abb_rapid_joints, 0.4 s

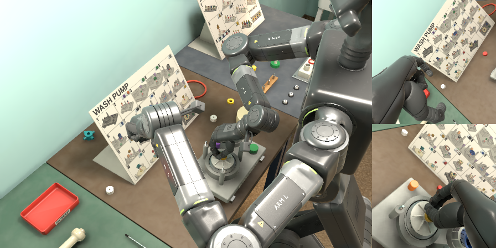R joints 67 5 -105 124 29 -109 120, 274 48 927, 0 1 -100, 100 -5 0, 0, tips 29 51 118, 24 57 125, 8 59 127, -10 43 57, -22 41 52. L joints 82 72 -67 119 90 -68 8, 418 255 1142, 0 0 -100, -77 64 0, 41, tips 15 -8 117, 15 -85 118, 6 -43 74, -10 -40 66, -21 -39 59. Torso joints 389. Base. Camera 100 855 1927, 24 -65 -72, -94 -35 1
T_ROB_R: MoveAbsJ [66.8,5.3,-105.4,123.8,29.0,-108.9,119.8], vmax, fine, tool0;
T_ROB_R: g_MoveTo 0.0;
T_ROB_R: Set_thumb [29.5,51.3,118.0];
T_ROB_R: Set_index [23.7,57.1,124.8];
T_ROB_R: Set_middle [7.6,59.2,126.5];
T_ROB_R: Set_ring [-9.8,42.9,56.8];
T_ROB_R: Set_little [-21.7,41.1,51.6];
T_ROB_L: MoveAbsJ [81.8,71.9,-66.8,118.8,90.3,-67.7,7.6], vmax, fine, tool0;
T_ROB_L: g_MoveTo 40.8;
T_ROB_L: Set_thumb [15.4,-8.5,117.5];
T_ROB_L: Set_index [15.0,-85.3,118.2];
T_ROB_L: Set_middle [6.4,-43.4,74.1];
T_ROB_L: Set_ring [-10.0,-40.2,66.1];
T_ROB_L: Set_little [-21.0,-39.3,59.1];
Set_torso [389.1];
Set_base [0.0,0.0,0.0];

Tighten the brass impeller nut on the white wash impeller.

T_ROB_R: MoveAbsJ [68.3,4.9,-103.6,125.5,32.0,-110.7,119.7], vmax, fine, tool0;
T_ROB_R: g_MoveTo 28.8;
T_ROB_R: Set_thumb [13.1,21.2,124.3];
T_ROB_R: Set_index [23.4,68.7,125.1];
T_ROB_R: Set_middle [6.0,70.5,124.8];
T_ROB_R: Set_ring [-9.7,40.1,66.2];
T_ROB_R: Set_little [-21.3,39.4,58.2];
T_ROB_L: MoveAbsJ [81.6,71.9,-66.9,118.3,90.4,-67.5,7.1], vmax, fine, tool0;
T_ROB_L: g_MoveTo 41.2;
T_ROB_L: Set_thumb [15.4,-8.4,117.4];
T_ROB_L: Set_index [14.8,-85.9,118.0];
T_ROB_L: Set_middle [6.4,-44.1,73.4];
T_ROB_L: Set_little [-20.7,-39.3,59.2];
Set_base [-0.4,-0.3,0.0];
